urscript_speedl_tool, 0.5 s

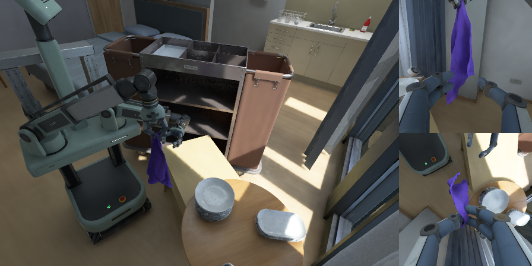R -142 557 635, 10 99 -2, 95 -9 30, 0, tips 0 -6 143, 12 7 144, -12 7 143. L -122 771 818, -30 -4 -95, -95 -1 30, 44, tips 0 31 146, 12 -30 147, -12 -30 147. Camera 1594, 4 64 76, 100 -6 0

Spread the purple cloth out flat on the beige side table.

speedl(in_tool([0.000, 0.000, 0.000, 0.00, 0.00, 0.00]), a=5) # right
rq_move(255) # right
set_thumb([0.000, 0.000, 0.000]) # right
set_index([0.000, 0.000, 0.000]) # right
set_middle([0.000, 0.000, 0.000]) # right
speedl(in_tool([-0.005, 0.029, 0.098, -0.25, -0.06, -0.03]), a=5) # left
rq_move(199) # left
set_thumb([0.000, -0.027, -0.005]) # left
set_index([0.000, 0.020, -0.003]) # left
set_middle([0.000, 0.021, -0.004]) # left
